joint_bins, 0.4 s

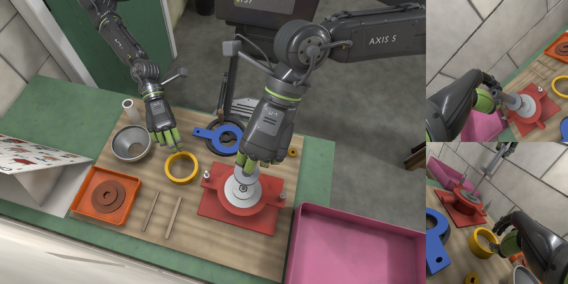R joints 38 64 -66 119 10 -21 56, 477 -156 97, 40 30 -87, 71 49 50, 24, tips 15 27 125, 23 66 125, 6 66 125, -10 41 66, -21 39 60. L joints 110 29 -98 95 76 -71 61, 554 64 305, 0 0 -100, -99 17 0, 15, tips 15 -32 124, 24 -63 125, 7 -62 126, -10 -43 56, -22 -42 51. Torso joints 455. Base. Camera 778 65 787, -43 -15 -89, -27 96 -3

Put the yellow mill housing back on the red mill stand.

128 128 128 127 128 128 128 64 128 128 128 128 128 128 128 128 128 128 128 128 128 128 128 109 129 113 138 101 146 147 1 128 128 128 128 128 128 128 128 128 128 128 128 128 128 128 128 128 128 128
